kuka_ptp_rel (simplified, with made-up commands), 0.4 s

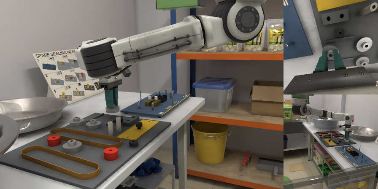R joints -38 77 88 93 -77 -93 -54, 811 -85 70, 0 0 -100, -1 100 0, 23. Torso joints 317. Base. Camera 206 779 348, 46 -86 -23, -88 -47 -4

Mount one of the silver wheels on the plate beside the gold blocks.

PTP_REL {A1 10.51, A2 1.35, A3 -2.53, A4 2.08, A5 -1.63, A6 -2.86, A7 -12.14}
GRIP(13.1)
SET_torso({t1 0.9})
